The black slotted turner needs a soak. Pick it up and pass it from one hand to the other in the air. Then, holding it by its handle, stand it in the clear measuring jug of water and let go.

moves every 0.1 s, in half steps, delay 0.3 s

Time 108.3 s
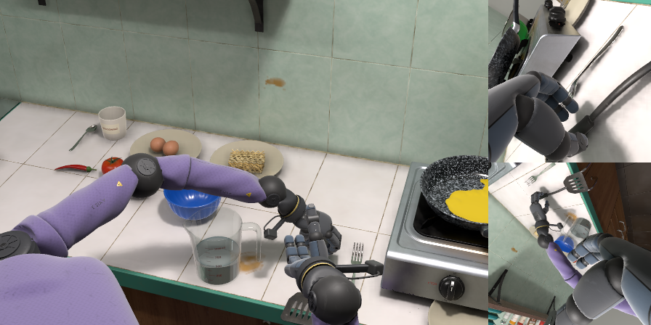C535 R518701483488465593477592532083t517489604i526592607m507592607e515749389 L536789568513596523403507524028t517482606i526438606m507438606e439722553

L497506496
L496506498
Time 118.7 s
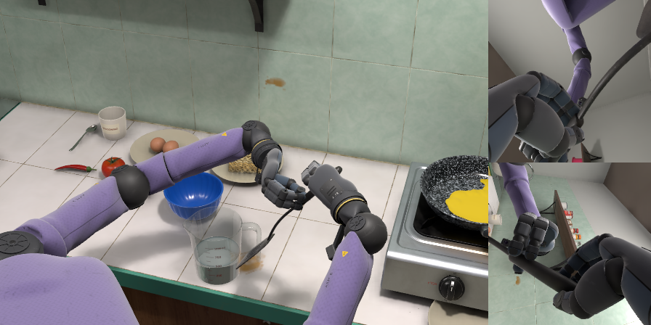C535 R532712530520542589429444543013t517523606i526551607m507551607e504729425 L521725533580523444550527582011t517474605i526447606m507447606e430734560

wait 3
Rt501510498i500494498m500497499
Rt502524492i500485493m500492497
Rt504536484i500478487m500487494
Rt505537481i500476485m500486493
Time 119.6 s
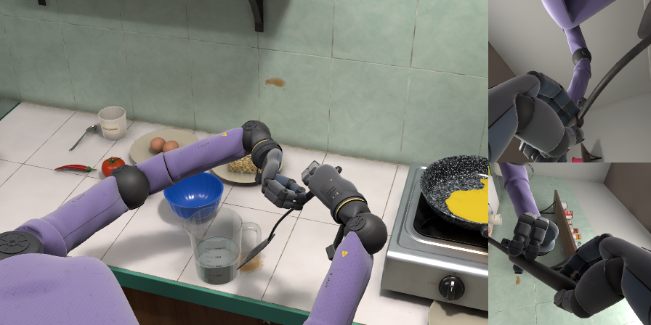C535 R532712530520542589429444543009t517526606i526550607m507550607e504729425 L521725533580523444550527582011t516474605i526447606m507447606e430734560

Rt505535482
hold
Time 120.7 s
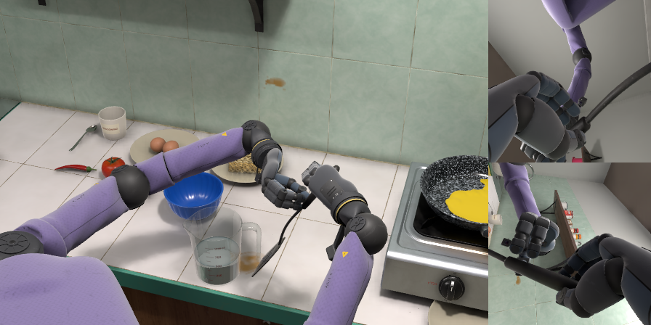C535 R532712530520542589429444543007t515527605i526549606m507550606e504729425 L521725533580523444550527582025t516481605i526440606m507440606e430734560

Rt506525489i500482490m500489495 L470490511i500493500m500493500
Rt506527488i500481489 L449484526t501508500i500491500m500491500
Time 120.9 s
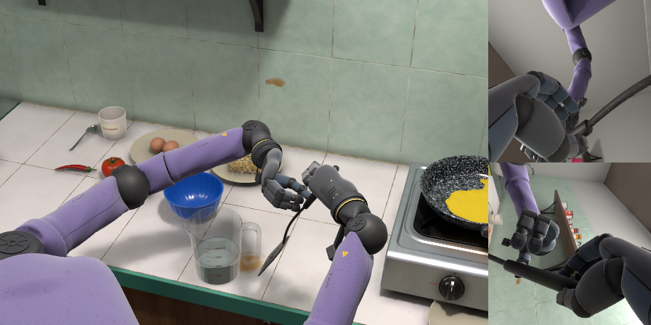C535 R532712530520542589429444543007t515527605i526549606m507549606e504729425 L521725533580523444550527582032t516484605i526437606m507437606e430734560

Rt506526489i500482490 L428478535
R494484495 L415472540t500507500i500493500m500493500
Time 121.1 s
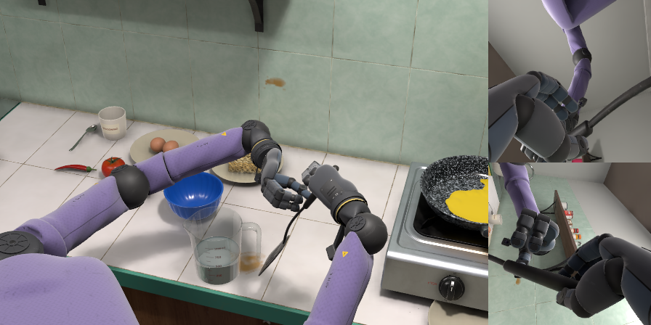C535 R532712530520541589429443542007t515527605i526549606m507549606e504730425 L519724534580523444550527582038t516487605i526433606m507433606e427734561

R489462495e501466503 L409470537
R484434496501500498500e496444500 L408470536t500506500i500494500m500494500
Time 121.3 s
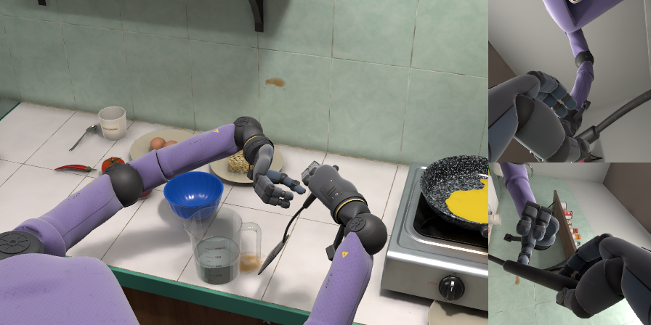C535 R532712530520541589429443542007t515527605i526549606m507549606e504730425 L515723536580523444550527582045t516490605i526430606m507430606e424735563

R478412495502504496500t507529487i500480488m500488494e496432498 L406468535
R462404501503506495500t508532485i500477487m500487494e494430495 L406468535t500506500i500494500m500494500
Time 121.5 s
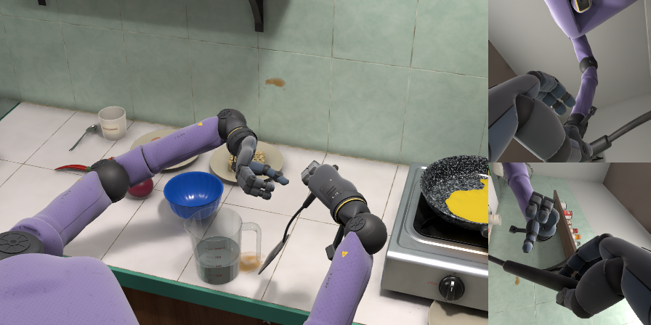C535 R532710531520541589429443542007t515527605i526549606m507549606e504727425 L503720542580523445550527583054t517494605i526425606m507425606e412734569

R449404508507510490500t508535482i500475485m500485493e493434487 L406468535i500496500m500496500
R433422518509512487500e493440487 L409470533t500506500i500494500m500494500
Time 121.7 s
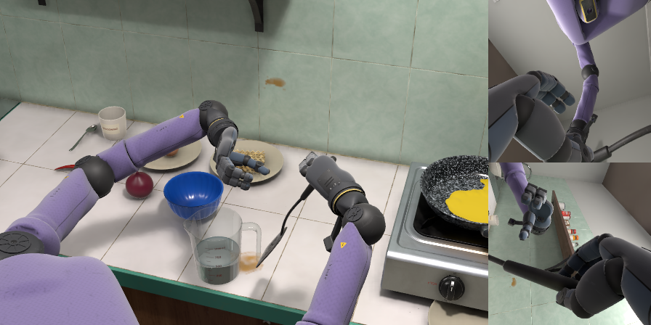C535 R530702531521541589429444542007t515527605i526549606m507549606e504720424 L493717547580523445550527583060t517497605i526422606m507422606e403733571

R423452524510514485500e495448484 L418472530
R422482526509514487500 L428476526t500506500i500494500m500494500
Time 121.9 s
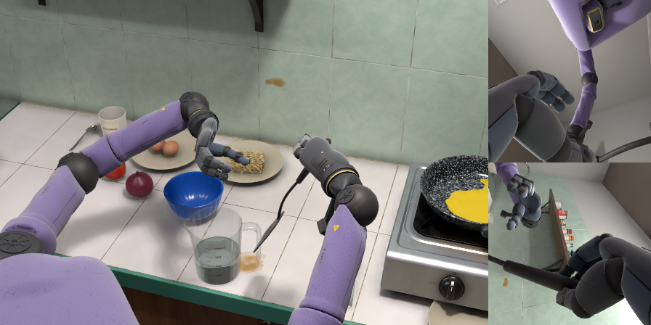C535 R527694531523540589429445543007t515527605i526549606m507549606e504716423 L485714550580523445550527583064t517499605i526420606m507420606e399733572

R435510523507512490500e490468493 L439480523
R448520518505508491500 L451482518t500505499i500494500m500494500e471486499
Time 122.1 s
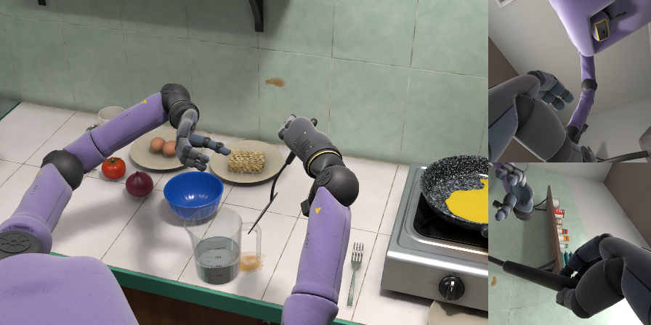C535 R521685533529535589428447545006t515527605i526549606m507549606e503709421 L475711554580523445550527583070t516503605i526417606m507417606e391732573

R465524511503504495500 L462484512
R478514504 L477488506
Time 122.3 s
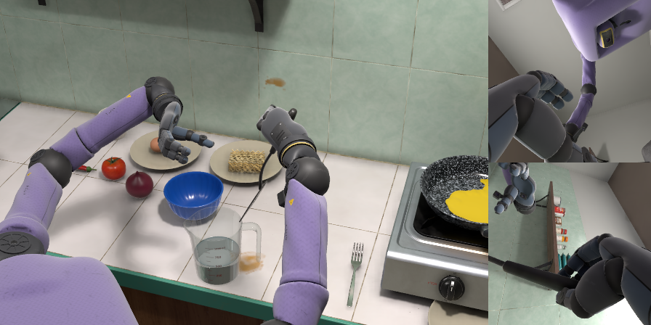C535 R513683537536531588428450547006t515527605i526549606m507549606e503704420 L467709558580523444550527583076t517506605i526414606m507414606e386731573

R491508500 L490496502
hold
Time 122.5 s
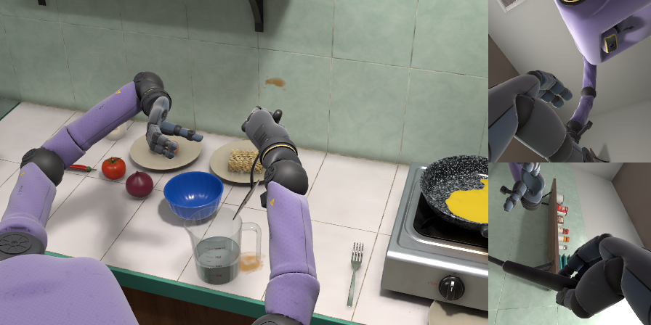C535 R506686540541527587427451549006t515527605i526549606m507549606e502700419 L461707561580523444550527583082t516510605i526410607m507410607e380729573

hold
hold
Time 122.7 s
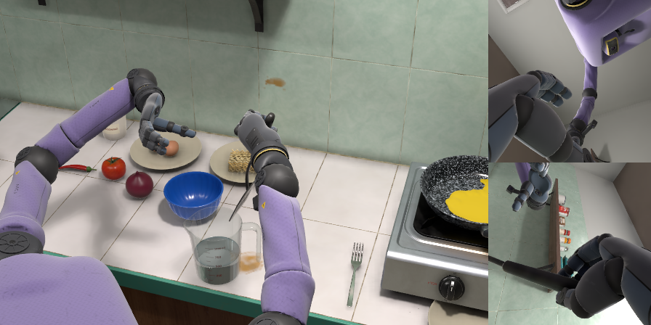C535 R505688541541527587427451549006t515527605i526549606m507549606e502700419 L459706561580523444550527582082t516511604i526408607m507408607e380729573

Rt509535481i500476484
R495496497500502500500
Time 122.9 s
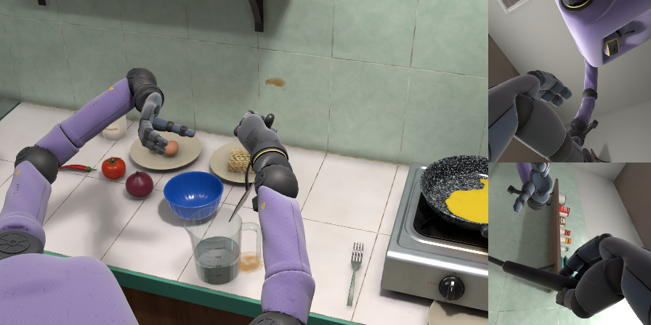C535 R505688541540527587427451549006t515527605i526549606m507549606e502700419 L459706562580523444550527582082t516511604i526408607m507408607e380729573

R482498500496504504500
R469500504493506510500
R469510509489510512500
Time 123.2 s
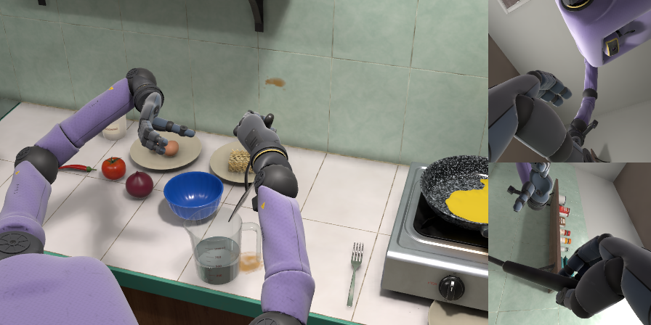C535 R504688541540527587428451549006t515527605i526549606m507549606e501699419 L459706562580523444550527582082t516511604i526408607m507408607e380729573

R477522511488512514500
R485540508492510512500
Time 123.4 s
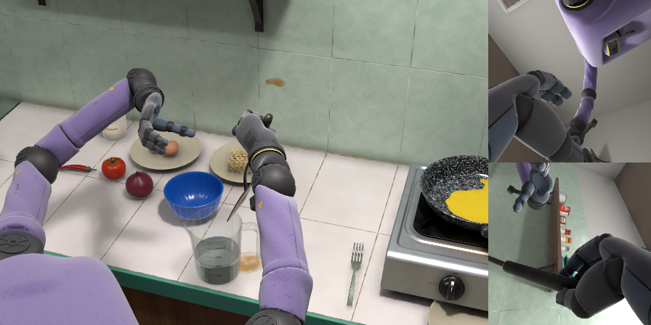C535 R502688541541530586429451551006t515527605i526549606m507549606e499694419 L459706562580523444550527582082t516511604i526408607m507408607e380729573

R491554504495506506500
R492562503
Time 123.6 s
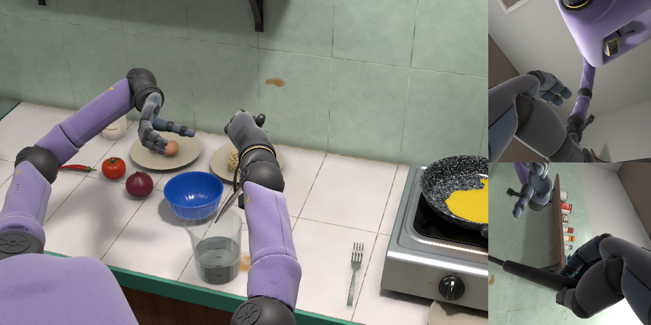C535 R500689543543534584433450554006t515527605i526549606m507549606e496691420 L459706562580523444550527582082t516511604i526408607m507408607e380729573

R493562501
R496562498501500503500t510535482m500485492
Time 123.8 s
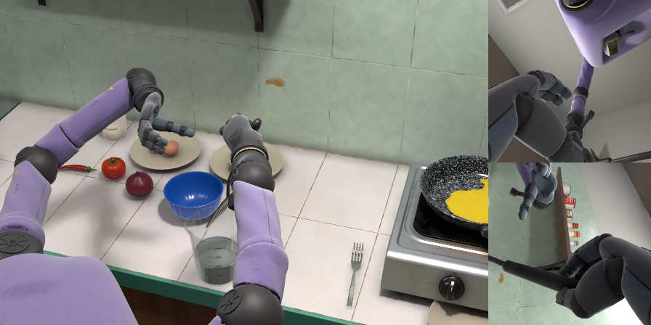C535 R498694544544539581437449559006t515527605i526549606m507549606e493688421 L459706562580523444550527582082t516511604i526408607m507408607e380729573

R501560494503500504500e530552502
R508558488506500505500e542572497
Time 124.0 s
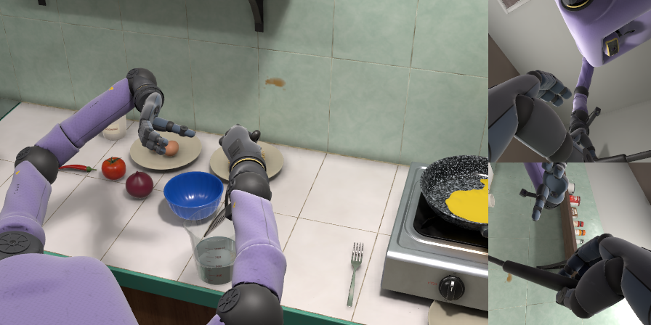C535 R497701545544540580438449560006t515527605i526549606m507549606e493689422 L459706562580523444550527582082t516511604i526408607m507408607e380729573

R513558484507500508500e547588492 Le506502501
R515560483508500511500
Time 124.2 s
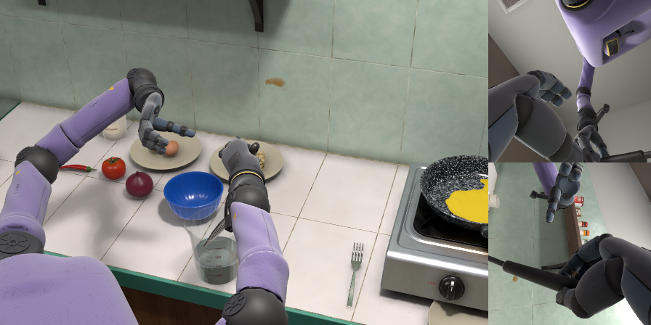C535 R497708545544540580439448560006t515527605i526549606m507549606e495693422 L459706562580523444550527582082t516511604i526408607m507408607e380729573

R515554483508500511500
R512550486507500508500
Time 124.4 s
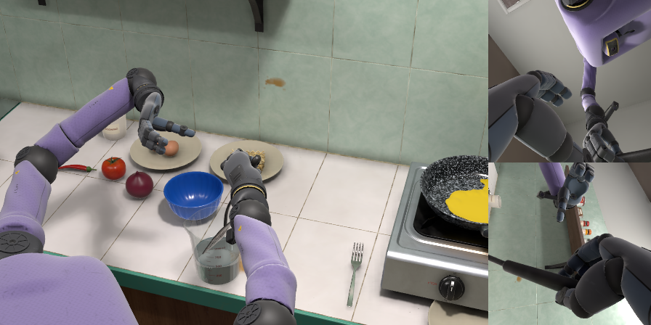C535 R498715544544540581440446559006t516527605i526549606m507549606e500700422 L459706562580523444550527582082t516511604i526408607m507408607e380729573

R508542488508500506500
R504530493506500505500
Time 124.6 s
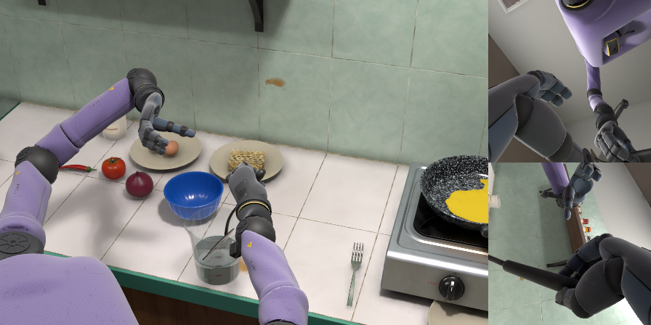C535 R500724542542539582443441557006t516527605i526549606m507549606e506714419 L459706562580523444550527582082t516511604i526408607m507408607e380729573

R503520495
R500508496
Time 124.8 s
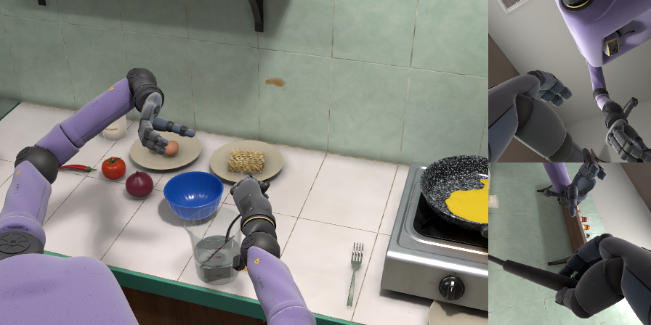C535 R501728542541538583444439556006t516527605i526549606m507549606e507718419 L459706562580523444550527582082t516511604i526408607m507408607e380729573

hold
R497496496
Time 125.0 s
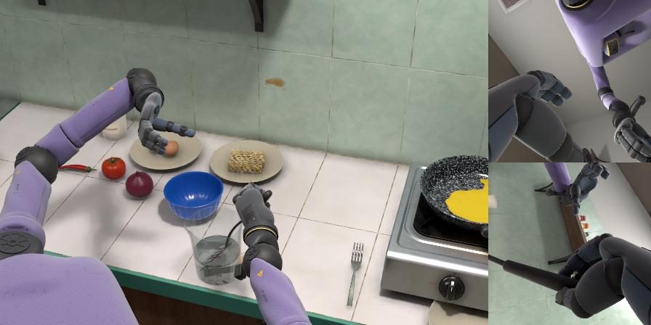C535 R502732541540537584445436555006t516527605i526549606m507549606e508724418 L459706562580523444550527582082t516511604i526408607m507408607e380729573

hold
hold
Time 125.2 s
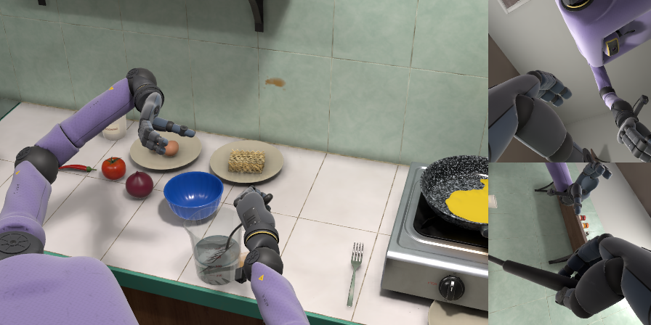C535 R502734541540537584446436554006t516527605i526549606m507549606e509726418 L459706562580523444550527582082t516511604i526408607m507408607e380729573

R497500496
R497504496
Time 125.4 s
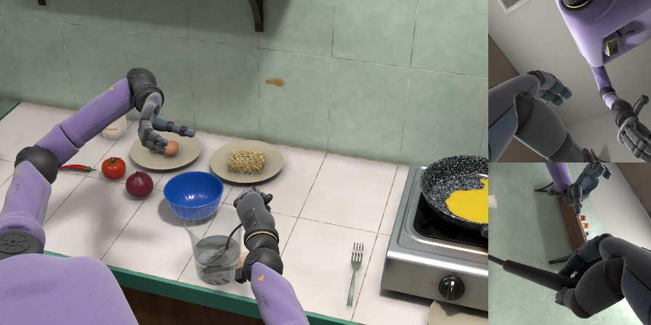C535 R502734541540537584446436554006t516527605i526549606m507549606e509726418 L459706562580523444550527582082t516511604i526408607m507408607e380729573

R499506497
R499504497
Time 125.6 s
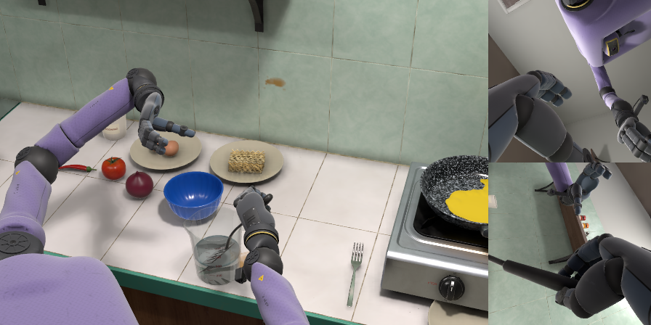C535 R502734541540537584446436554006t516527605i526549606m507549606e509726418 L459706562580523444550527582082t516511604i526408607m507408607e380729573

R499504497
R497504496
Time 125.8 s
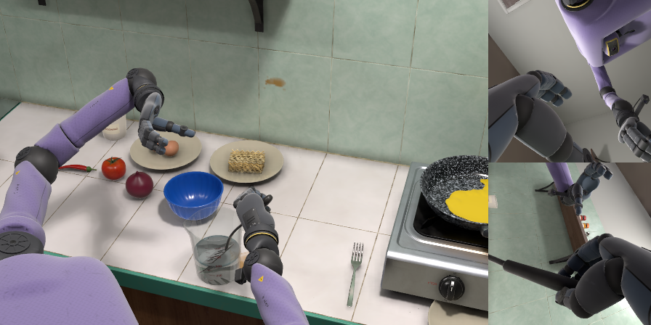C535 R502735541540537584446436554006t516527605i526549606m507549606e509727418 L459706562580523444550527582082t516511604i526408607m507408607e380729573

R498504495
R499496497
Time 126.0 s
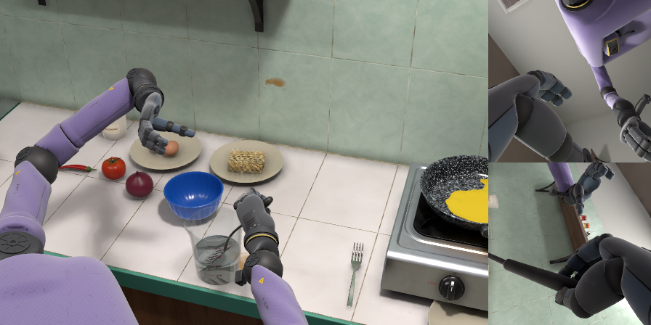C535 R502736541540537584446436554006t516527605i526549606m507549606e509728418 L459706562580523444550527582082t516511604i526408607m507408607e380729573

R499496497
hold
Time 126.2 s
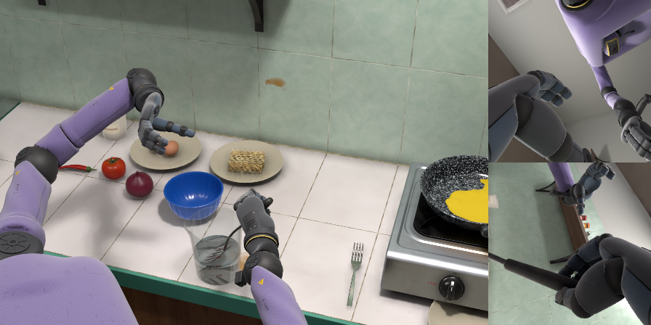C535 R502736541540537584446436554006t516527605i526549606m507549606e509728418 L459706562580523444550527582082t516511604i526408607m507408607e380729573

hold
hold
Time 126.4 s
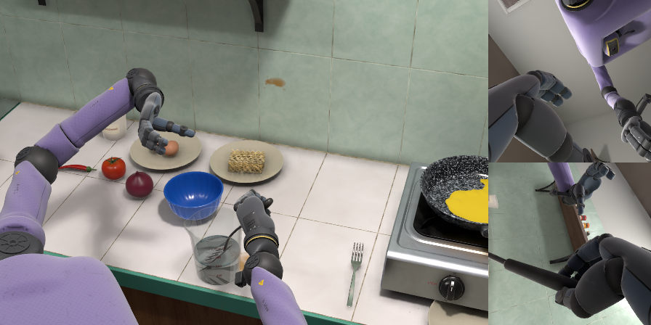C535 R502736541540537584446436554006t516527605i526549606m507549606e509729418 L459706562580523444550527582082t516511604i526408607m507408607e380729573

hold
Rt506522491i500484491m500491495
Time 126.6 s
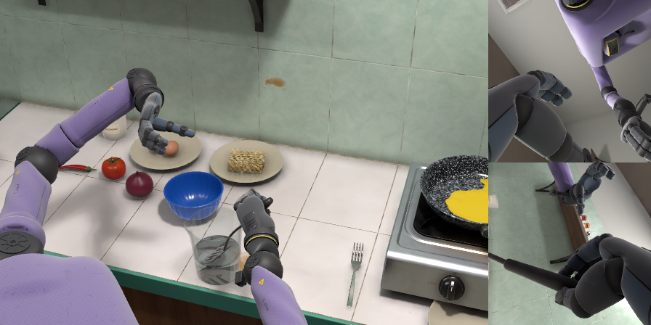C535 R502736541540537584446436554006t516527605i526549606m507549606e509728418 L459706562580523444550527582082t516511604i526408607m507408607e380729573

Rt501504499i500497499m500498499
Rt500498500i500502500m500502500
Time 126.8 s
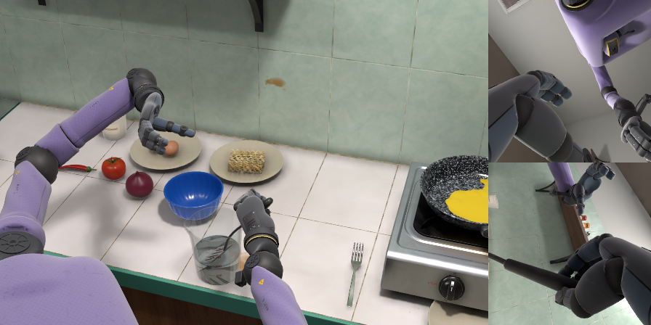C535 R502736541540537584446436554006t516527605i526549606m507549606e509728418 L459706562580523444550527582082t516511604i526408607m507408607e380729573

Rt500497500i500504500m500504500
Rt501494500i500509500m500509500
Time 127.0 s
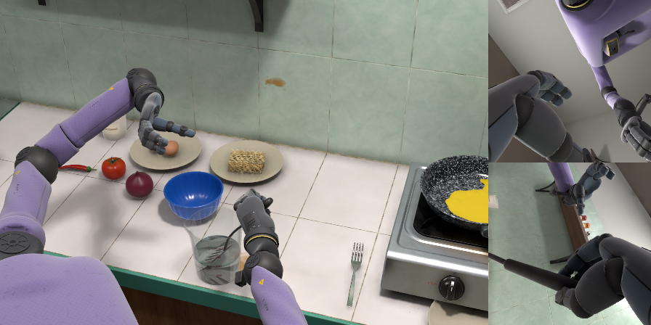C535 R502736541540537584446436554007t516526605i526549607m507549606e509728418 L459706562580523444550527582082t516511604i526408607m507408607e380729573

Rt501487499i500516499m500515499
Rt501491500i500513500m500512500
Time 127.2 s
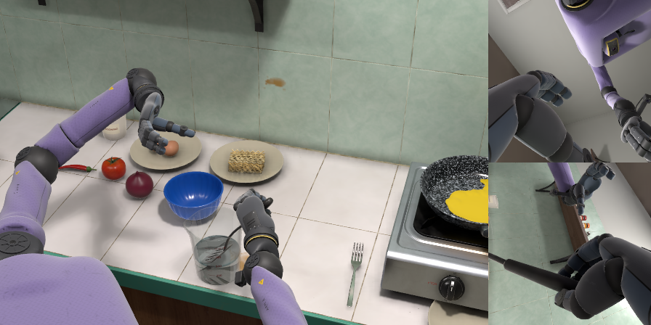C535 R502736541540537584446436554011t516525605i526551607m507551607e509728418 L459706562580523444550527582082t516511604i526408607m507408607e380729573

Rt500495500i500507500m500507500
Rm500501500
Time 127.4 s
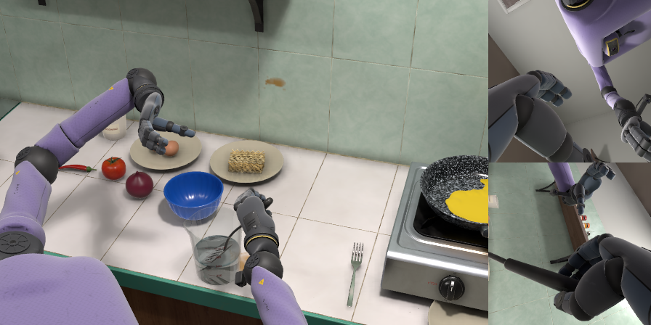C535 R502736541540537584446436554018t516522605i526556607m507556607e509728418 L459706562580523444550527582082t516511604i526408607m507408607e380729573

Rt500501500
R494492490t500492500i500508500m500508500
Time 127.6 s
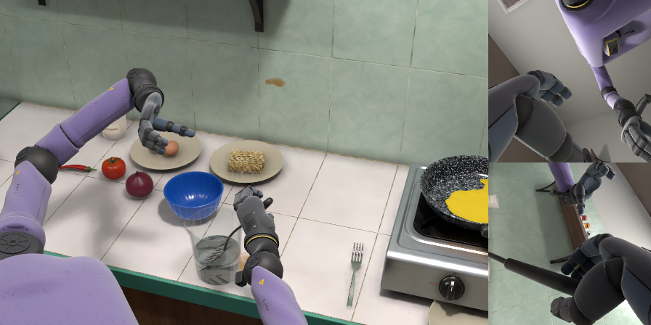C535 R502736541540537584446436554035t517515605i526565606m507565606e509728418 L459706562580523444550527582082t516511604i526408607m507408607e380729573

R487486473t500489500i500511500m500511500
R482480451t500492500i500508500m500508500
R481474427t500490500i500509500m500509500
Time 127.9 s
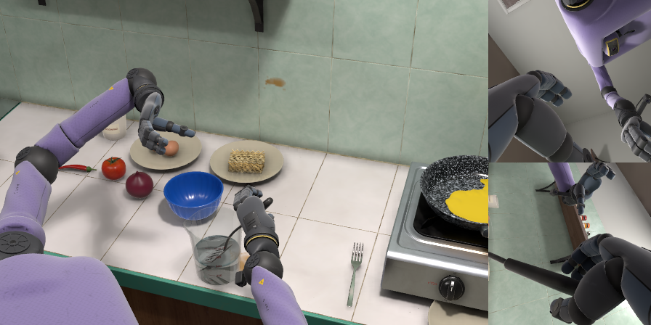C535 R502736541540537584446436554035t517515605i526565607m507565607e509728418 L459706562580523444550527582082t516511604i526408607m507408607e380729573

R483472415
R487474406t500491500i500509500m500509500
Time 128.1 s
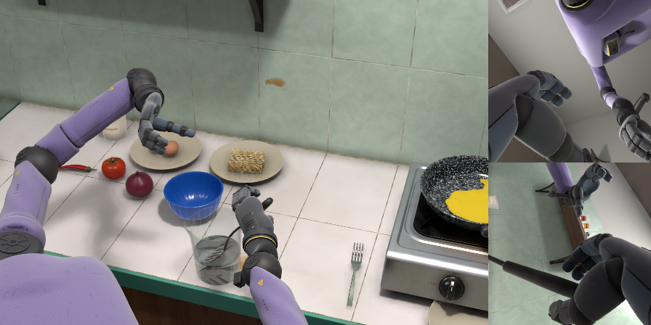C535 R500734537540537584446436554050t517507605i526573607m507573607e511724414 L459706562580523444550527582082t516511604i526408607m507408607e380729573

R492476404t500494500i500507500m500507500e518468420
R497478409t500493500i500508500m500508500e513472421
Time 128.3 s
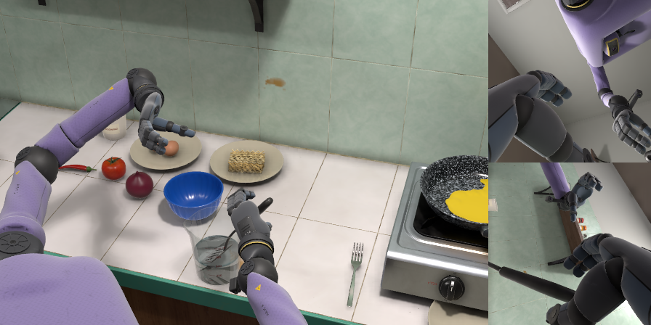C535 R499732532540537584446436554055t516505605i526575607m507575607e512722410 L459706562580523444550527582082t516511604i526408607m507408607e380729573

R499480419t500493499i500508500m500508500e508478426
R499484432t500494499i500507500m500507500
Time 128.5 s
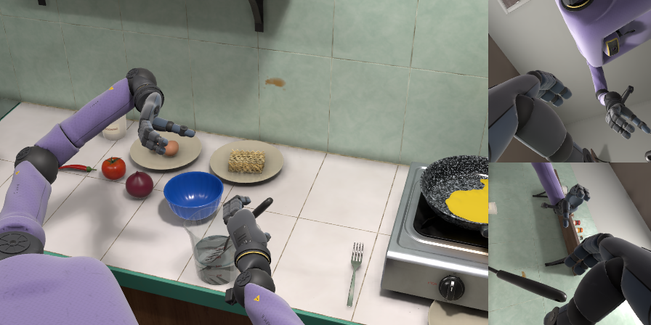C535 R497729519540537584446436554068t516498605i526582607m507582607e516716397 L459706562580523444550527582082t516511604i526408607m507408607e380729573

R499486445
R498488459
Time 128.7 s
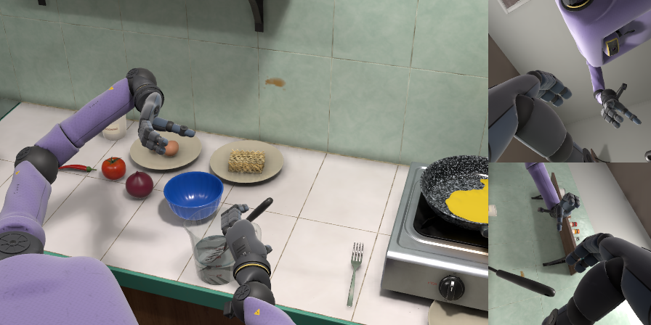C535 R497727509540537584446436554077t516494605i526586607m507586607e517713388 L459706562580523444550527582082t516511604i526408607m507408607e380729573

R497492470
R497494485
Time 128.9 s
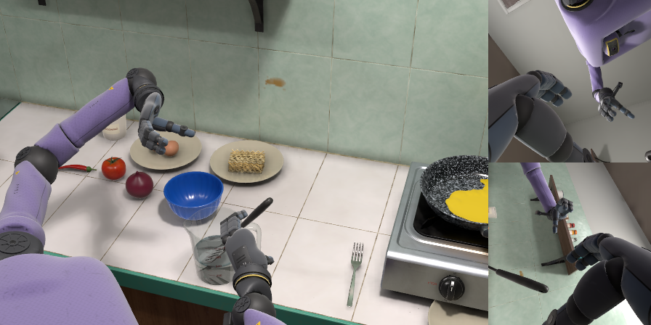C535 R497726504540537584446436554083t516491605i526590607m507590607e517712385 L459706562580523444550527582082t516511604i526408607m507408607e380729573

R498496495
hold
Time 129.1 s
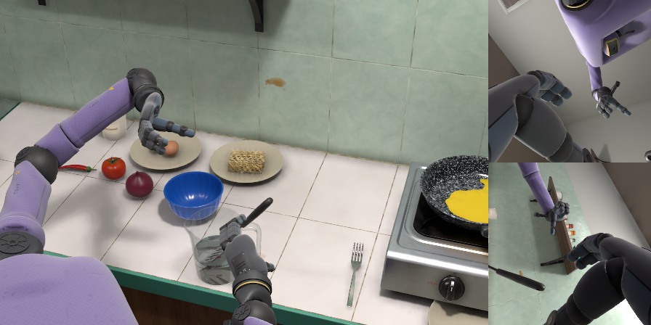C535 R497725500540537584446436554083t516490604i526592607m507592607e517711380 L459706562580523444550527582082t516511604i526408607m507408607e380729573

hold
hold
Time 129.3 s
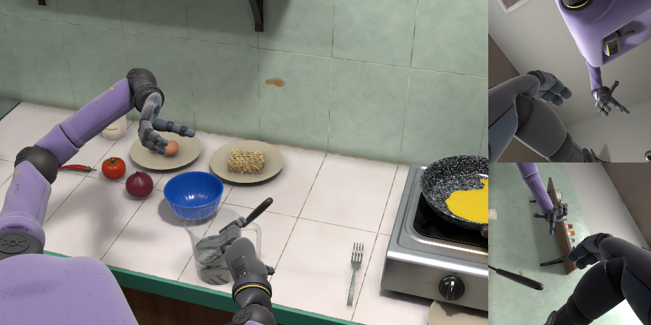C535 R497725498540537584446436554083t516489604i526592607m507592607e517711379 L459706562580523444550527582082t516511604i526408607m507408607e380729573

hold
hold
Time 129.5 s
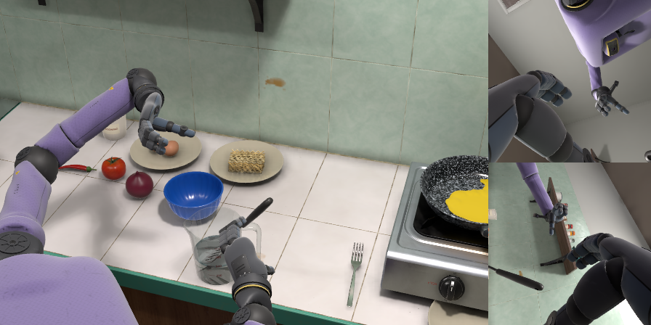C535 R497725498540537584446436554083t516489604i526592607m507592607e517711379 L459706562580523444550527582082t516511604i526408607m507408607e380729573

hold
hold
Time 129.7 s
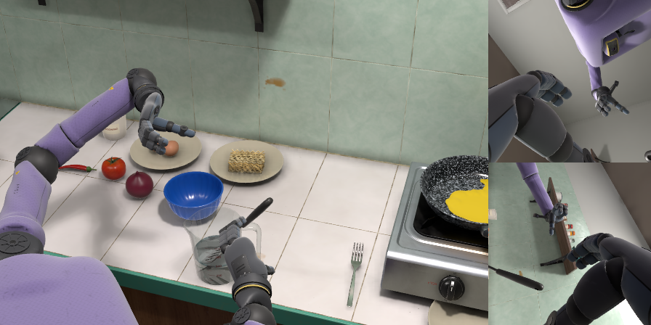C535 R497725498540537584446436554083t516489604i526592607m507592607e517711379 L459706562580523444550527582082t516511604i526408607m507408607e380729573

hold
hold
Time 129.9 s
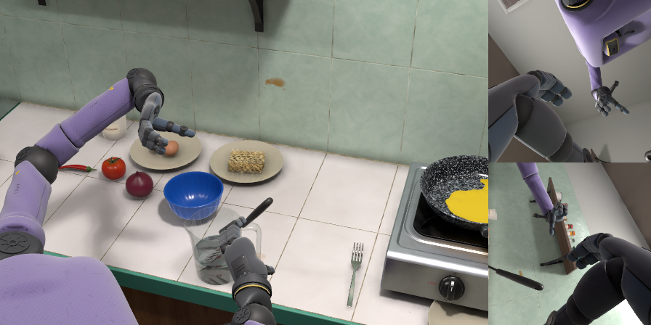C535 R497725498540537584446436554083t516489604i526592607m507592607e517711379 L459706562580523444550527582082t516511604i526408607m507408607e380729573

hold
